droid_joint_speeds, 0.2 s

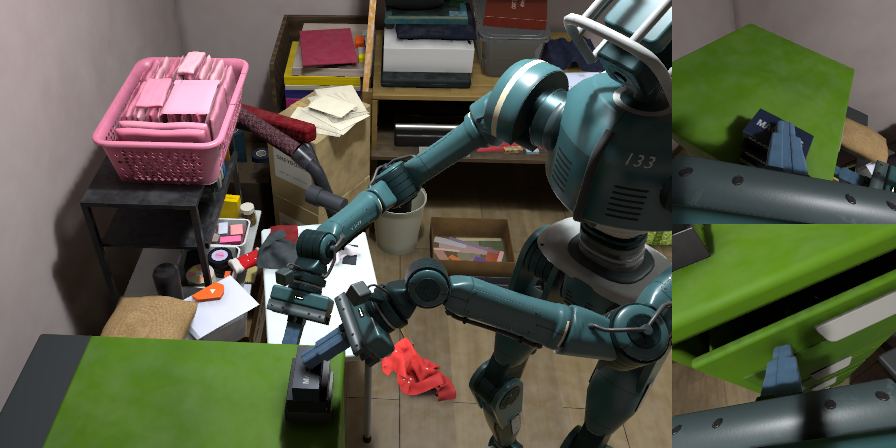R joints 33 34 -26 82 -124 49 -18, 642 -235 971, 69 40 -60, 51 -86 1, 0. L joints 75 1 -64 62 -145 54 33, 694 -90 1145, 75 -38 -54, -45 -89 0, 0. Torso joints 486. Camera 1089 447 1973, -49 -58 -65, -76 65 -2

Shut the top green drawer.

[0.08, -0.08, -0.04, -0.10, -0.03, -0.01, -0.01, 1.00, 0.00, 0.00, 0.00, 0.00, 0.00, 0.00, 0.00, 1.00, 0.000]
